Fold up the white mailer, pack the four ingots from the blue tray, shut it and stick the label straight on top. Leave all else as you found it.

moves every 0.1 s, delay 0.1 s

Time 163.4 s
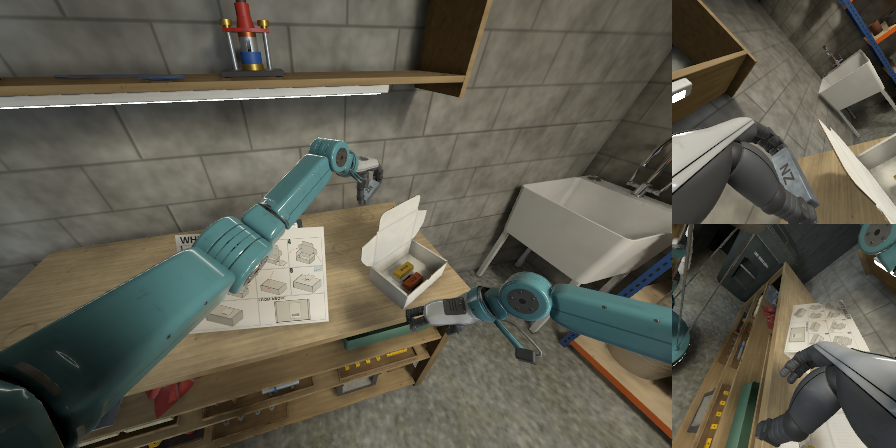C537 R557629317504598521402500518067t516506624i521587625m504588625e620555253 L525579397522594527441535427077t516502625i521411626m504410625e458561310 E511537

B526432556
B526431556
B526431556
Lt499469500 B525432556
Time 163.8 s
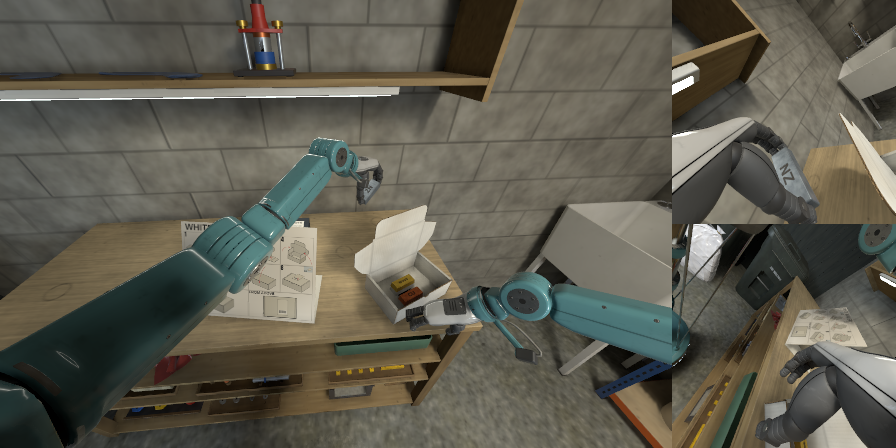C537 R557629317504598520402500518067t516506624i521587625m504588625e619555253 L525579397522594527441534427077t516502625i521411626m504410625e458561310 E512537

B525433556
B525433555
B525434554
B524435553
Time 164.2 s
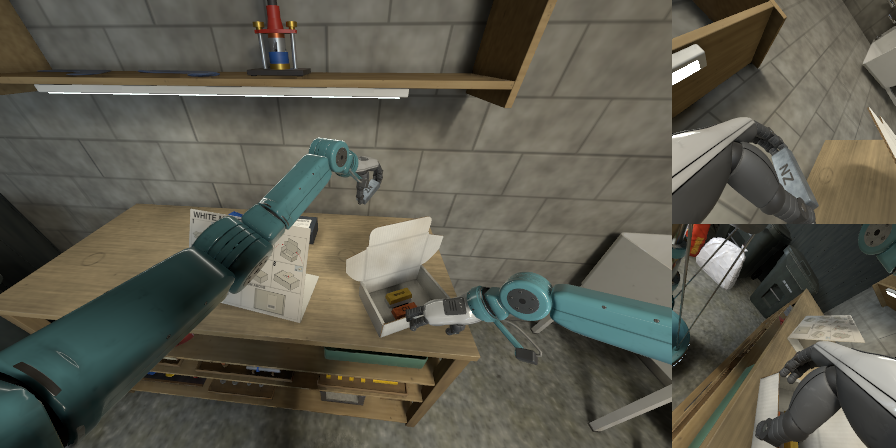C537 R557629317504598520402500518067t516506624i521587625m504588625e620555253 L525579397522594527441535427077t514502625i521411626m504410625e458561310 E512537

Lt502469500 B523437551
B523438550
B522440549
B521443547
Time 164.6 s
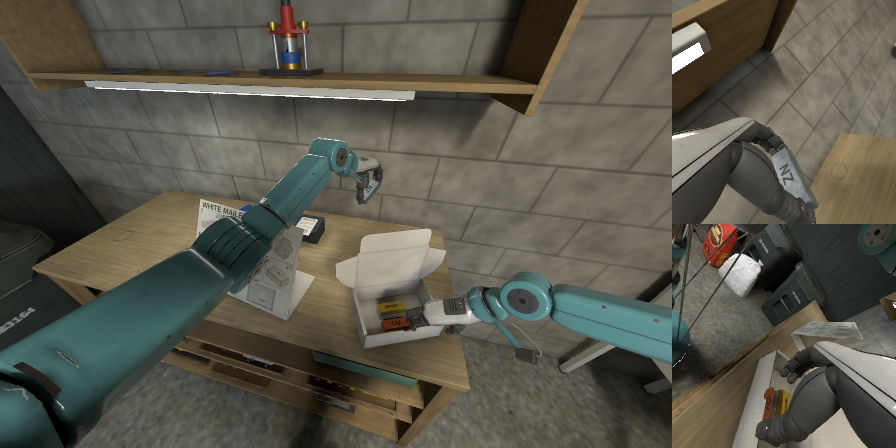C537 R557629317504598521402500518067t516506624i521587625m504588625e620555253 L525579397522594527441535427077t514502625i521411626m504410625e458561310 E511537

B520445544
B519448542
B518451541
Lt503469500 B516454538
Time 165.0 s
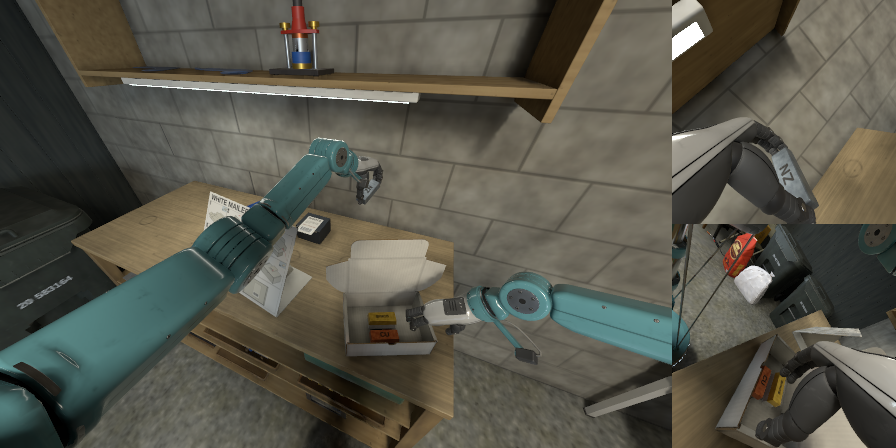C537 R557629317504598520402500518067t516506624i521587625m504588625e620555253 L525579397522594527441534427077t514502625i521411626m504410625e459561310 E511537

B515456535
B514460532
B513464530
B511467527
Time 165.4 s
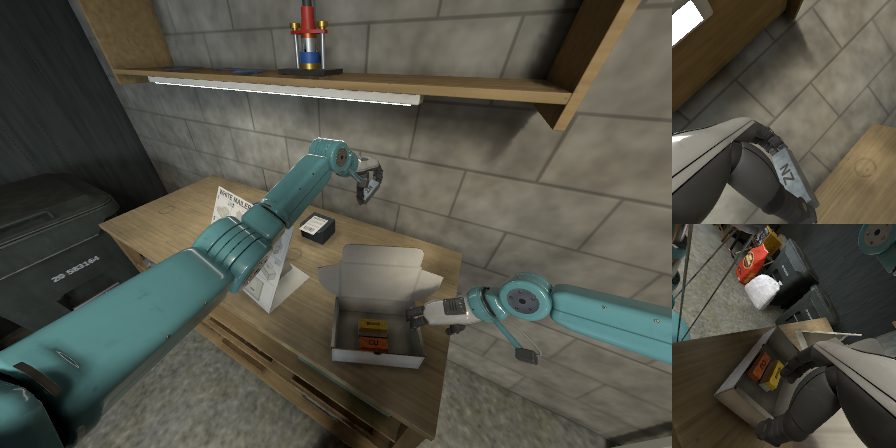C537 R557629317504598520402500518067t516506624i521587625m504588625e621555254 L525579397522594527441534427077t515502625i521411626m504410625e459561310 E511537

B510471523
B508475520
B507479517
B506483514
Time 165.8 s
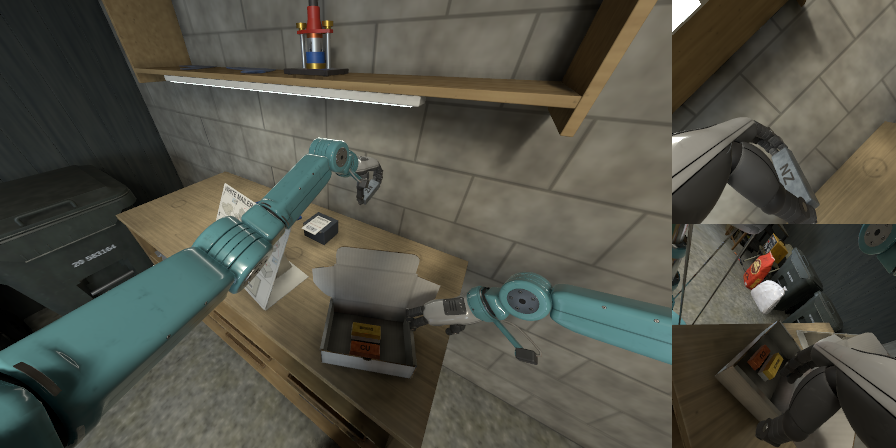C537 R557629317504598520402500518067t516506624i521587625m504588625e621555255 L525579397522594527441534427077t515502625i521411626m504410625e459561310 E511537

B504487510
B502492507
B501496503
hold
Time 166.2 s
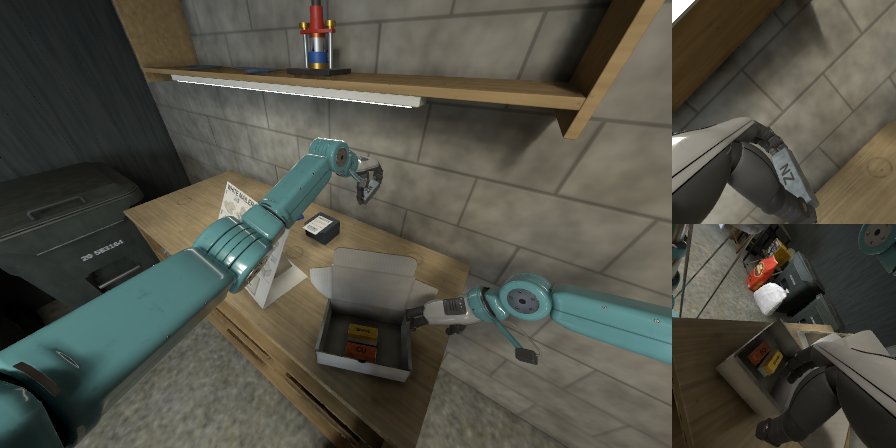C537 R557629317504598520402500518067t516506624i521587625m504588625e622555255 L525579397521594527441534427077t515502625i521411626m504410625e460561309 E511537

hold
hold
hold
R502498502504497506500 L493498480498506501500
R504495504508495511500 L485498459497511503500
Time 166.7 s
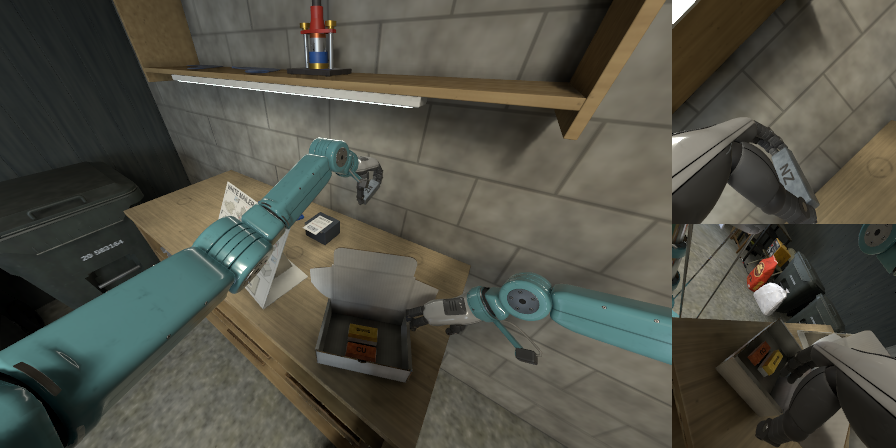C537 R557629317504598521402500518067t516506624i521587625m504588625e623555256 L525579397522594527441534427077t515502625i521411626m504410625e460561309 E511537

R505494505510494513500 L480499450496513503500e461529496
R504495505511494514500 L480499449495514503500e460518497
R505496506511494514500 L481499449495515504500e465514496
R506496506511493514500 L482499449495515504500e471513494
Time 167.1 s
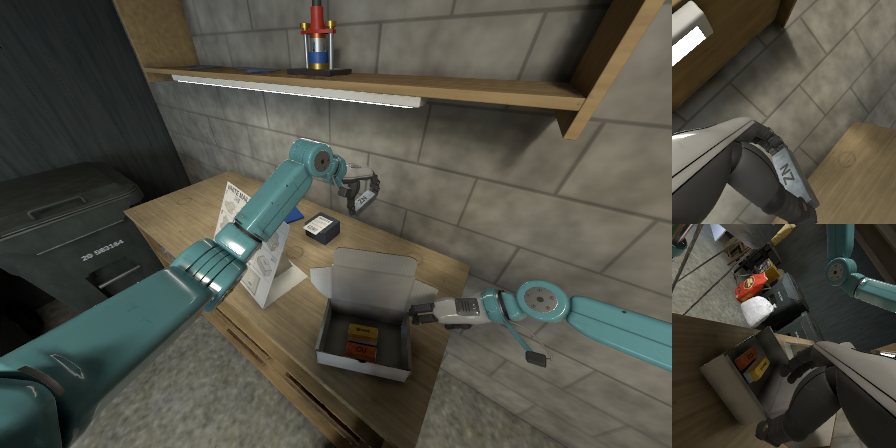C537 R558627319484593532402481509067t516506624i521587625m504588625e625562249 L518579378522596519428529437077t516502625i521411626m504410625e446572308 E511537

R505495506511493514500 L482499450495514504500e474511493
R505496506511494513500 L482499450494514503500
R504496506511494513500 L482499450494514503500
R504496506511494514500 L482500451495514504500
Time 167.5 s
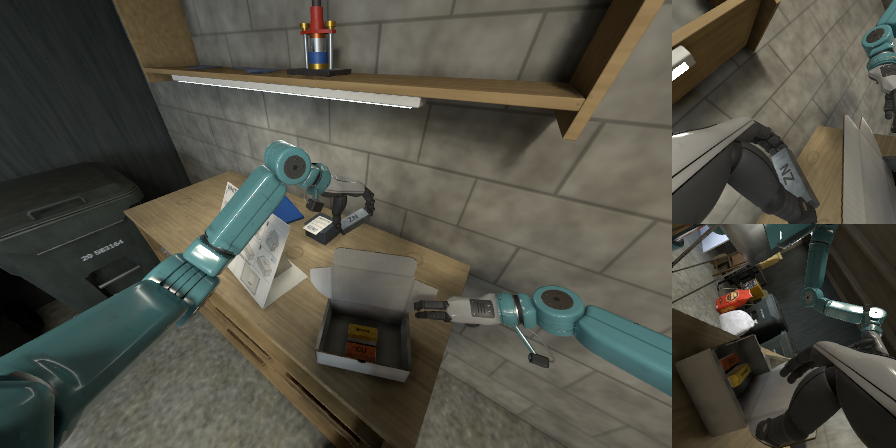C537 R559625322463582543408461495067t516506624i521587625m504588625e624571244 L510579356519598509415521451077t516502625i521411626m504410625e434578305 E511537

R504496506510493514500e486524501 L485504454495515504500
R505496507510494513500e483525504 L488509458495515504500
R504497507510494513500e481524507 L493518465494514504500
R504497506510494513500e480521510 L499527471494514503500
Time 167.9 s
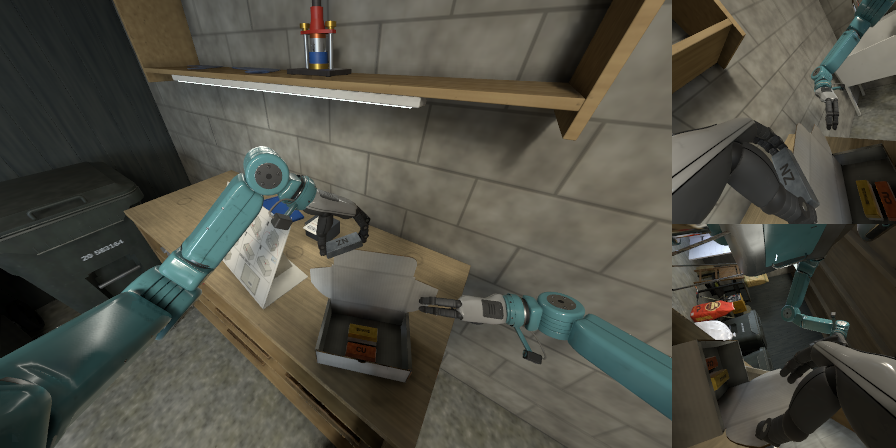C537 R560622325443565550419445480067t516506624i521587625m504588625e618581244 L504581337515599499406514469077t516502625i521411626m504410625e426581301 E511537

R502498504506497508500e486513507 L505538479495514503500
R501499502502499503500e495504503 L510544485496514504500
L513548487495514504500
L514549488495514503500
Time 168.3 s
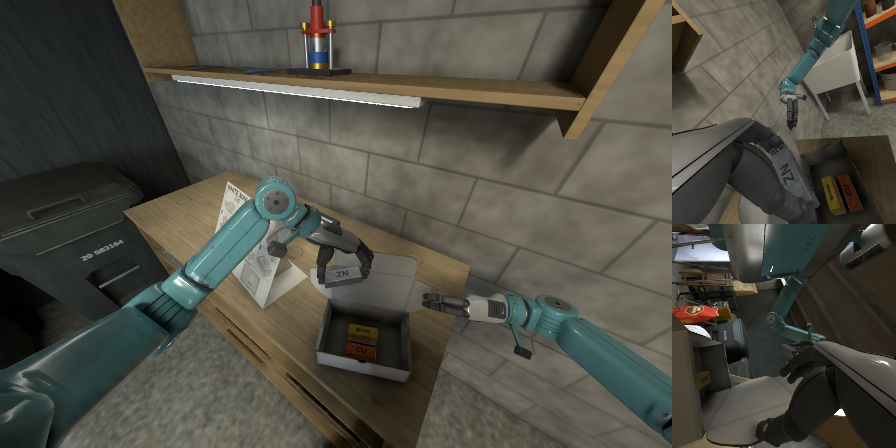C537 R561620327433553552428438470067t516506624i521587625m504588625e613586246 L505596327509599490401508488077t516502625i521411626m504410625e427587297 E511537

R500500500 L513549489496514503500
L513549489496513503500
L513549490497512503500
L512550491497511503500
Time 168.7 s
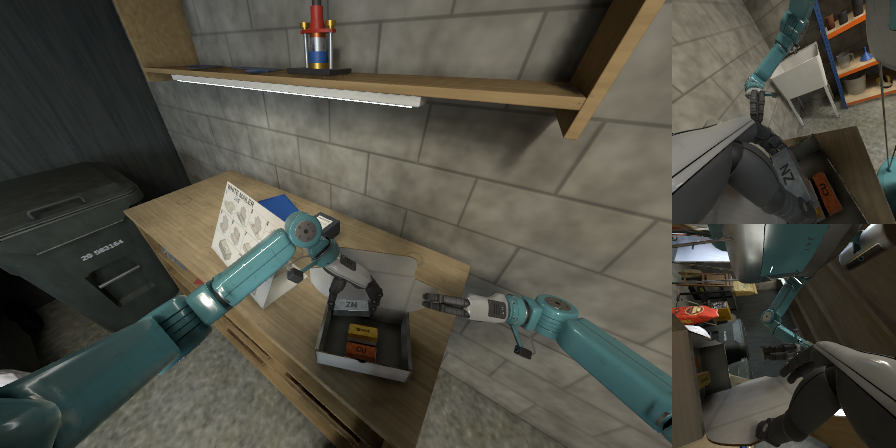C537 R561620327433553552428438470067t516506624i521587625m504588625e613586246 L511618321501598482400503508077t516502625i521411626m504410625e433592294 E511537

L511550494498508502500
L510550497499504501500t500469500m500509500
L508549499
L506546499
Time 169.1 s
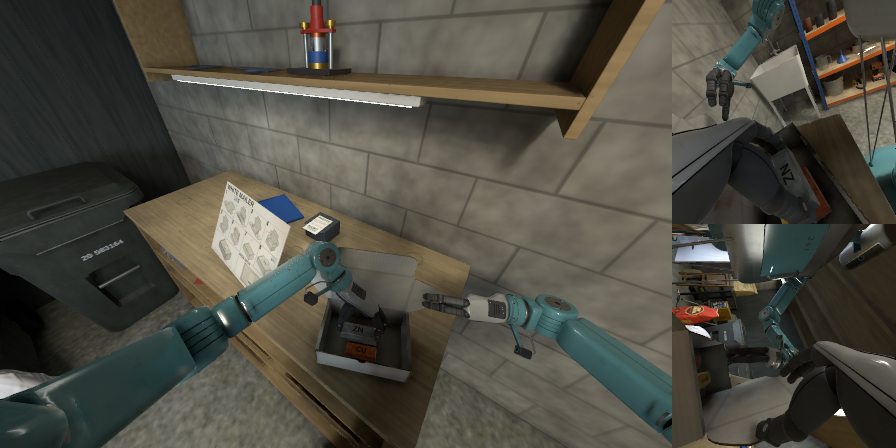C537 R561620327433553552428438470067t516506624i521587625m504588625e613586246 L515640319496598478402500520077t515502625i521411626m504410625e441596291 E511537

L504533500501500500500
L502519500
L500507500
hold
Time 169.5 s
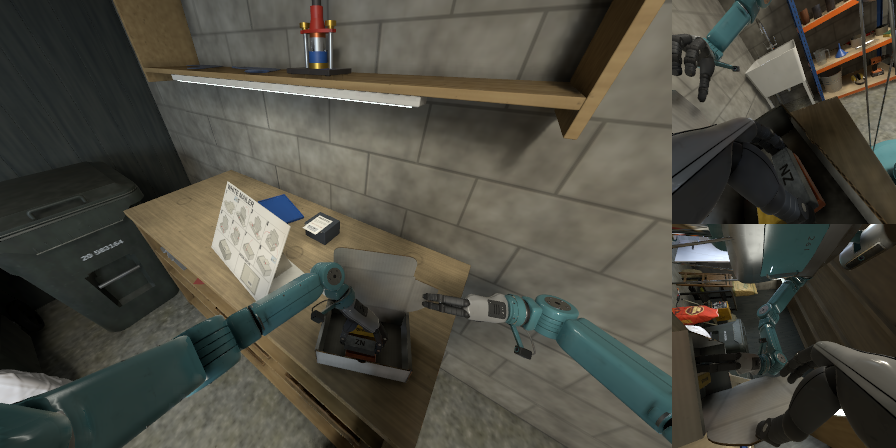C537 R561620327433553552428438470067t516506624i521587625m504588625e613586246 L517655319496598478402500520077t514502625i521411626m504410626e446598289 E511537

Lt503469500m500510499
hold
hold
hold
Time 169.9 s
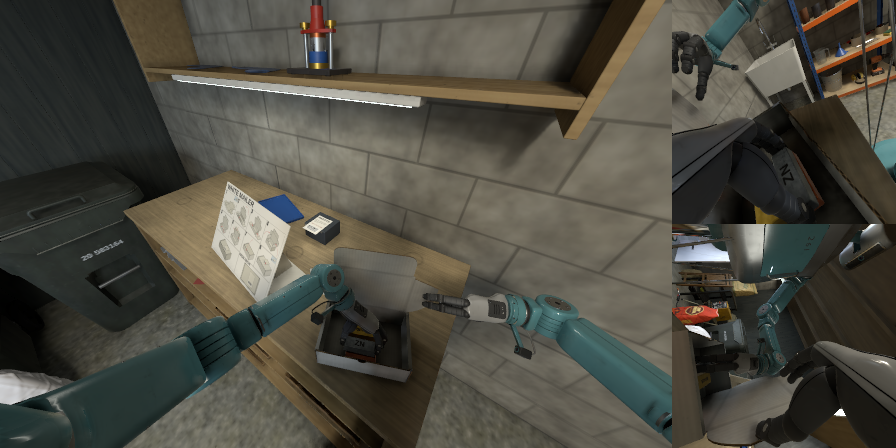C537 R561620327433553552428438470067t516506624i521587625m504588625e613586246 L517656319496598479402500520077t515502625i521411626m504410626e446598288 E511537

hold
L501498501
hold
hold
hold
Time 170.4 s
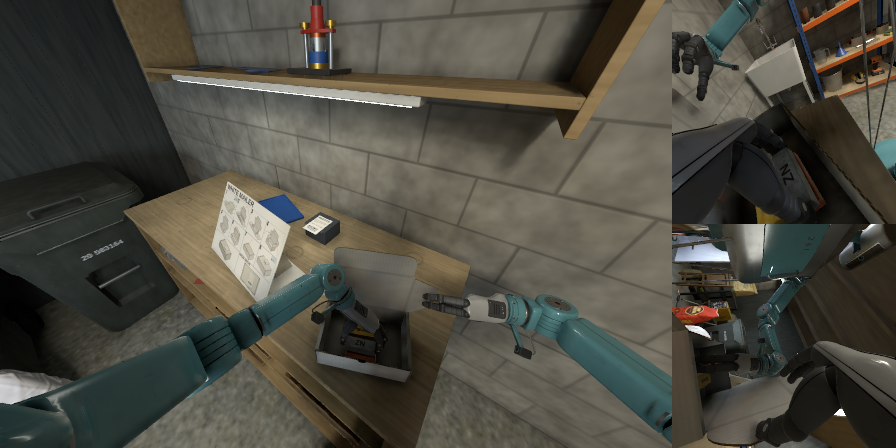C537 R561620327433553552428438470067t516506624i521587625m504588625e613586246 L517655319496598479402500520077t515502625i521411626m504410626e446598289 E511537

L500501499t501484501i500510500m500505500
Lt500499500i500501500m500501500
L500501500t500501500i500499500m500499500
Lt500501500i500498500m500498500
L499495500t500501500i500497500m500497500
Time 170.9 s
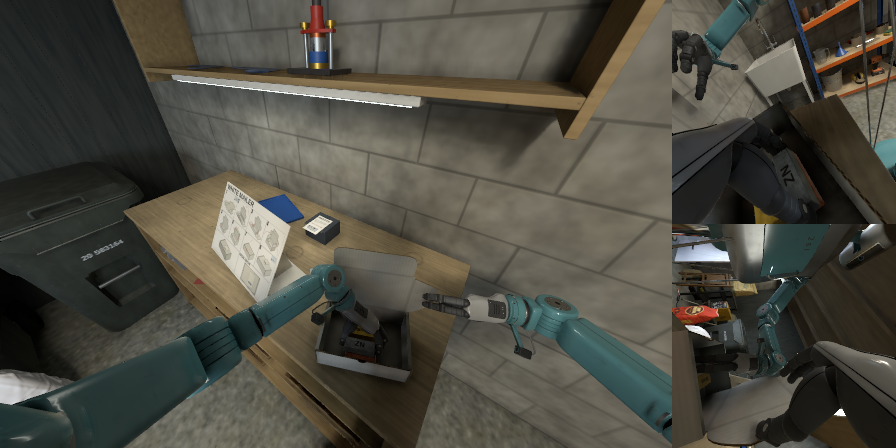C537 R561620327433553552428438470067t516506624i521587625m504588625e613586247 L517656319496598479402500520079t515504624i521411625m504410626e446598289 E511537

L499487500t500502500i500497500m500497500
L496473500t500506499i500489500m500490500
L491462500501500499500t500505499
L485464502502501495500t500502499m500493499
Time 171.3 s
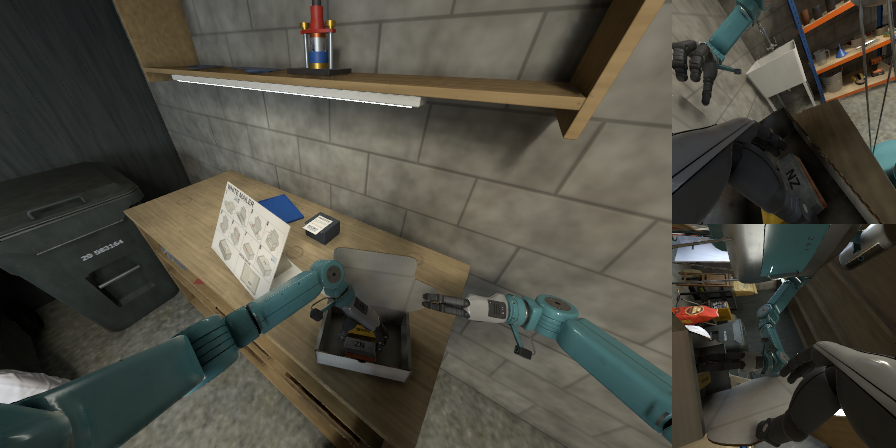C537 R561620327433553552428438470067t516506624i521587625m504588625e613586247 L517650319496598479402500520088t515507624i521404626m504405626e444598289 E511537

L481473504504502491500t500499500
L477483506507502488500
L475488507508502485500
L474491508508503484500
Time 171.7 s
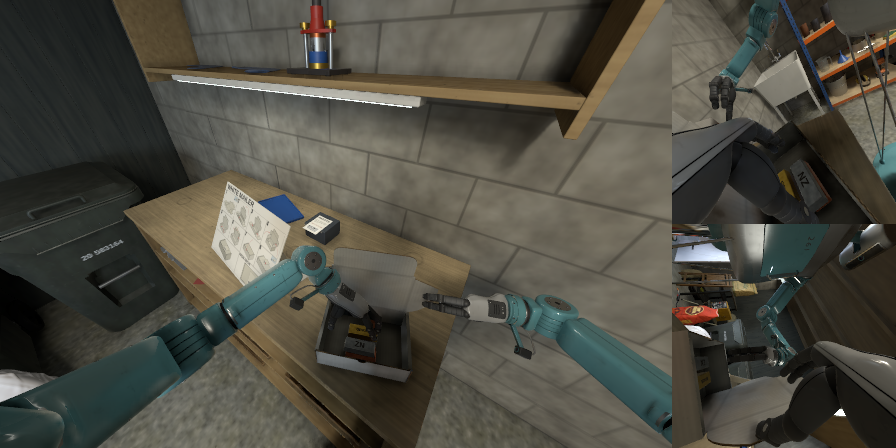C537 R561620327433553552428438470067t516506624i521587625m504588625e613586247 L509638321507599486403510522096t515509624i521398625m504398625e432598288 E512537

L474492508509503484500
L474493508509503485500
L475492508508503485500
L475492509509502484500
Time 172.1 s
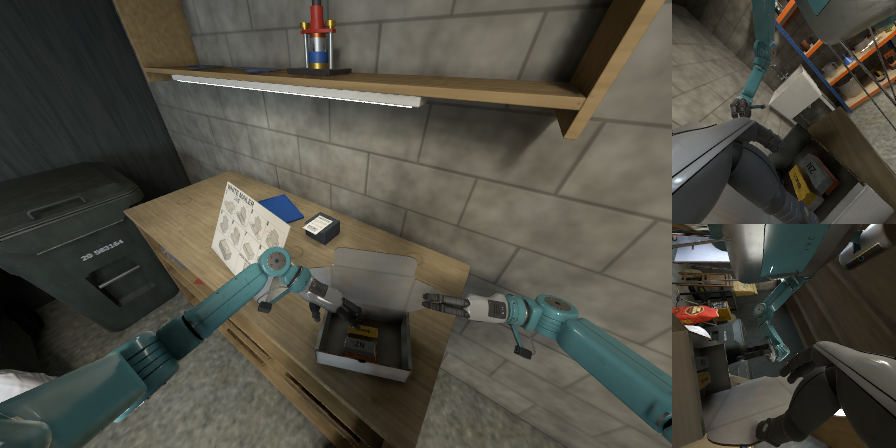C537 R561620327433553552428438470067t516506624i521587625m504588625e613586247 L499634324529596498409529529096t515509624i521398625m504398625e419600281 E511537

L476493509509502484500
L478492510509503485500
L480491512509503485500
L483491515509503484500
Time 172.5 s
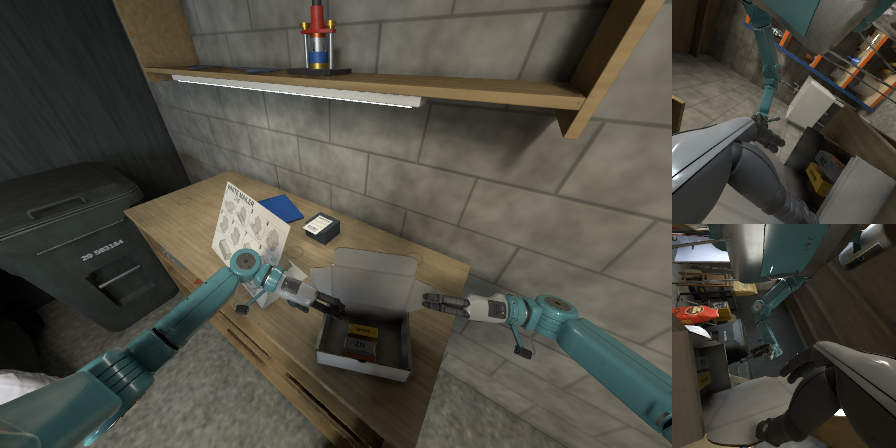C537 R561620327433553552428438470067t516506624i521587625m504588625e613586247 L490630329551586509418544537096t515509624i521398625m504398625e412601275 E511537

L486491517509503484500
L490489519509502484500
L491489521509502485500
L492490522509503485500
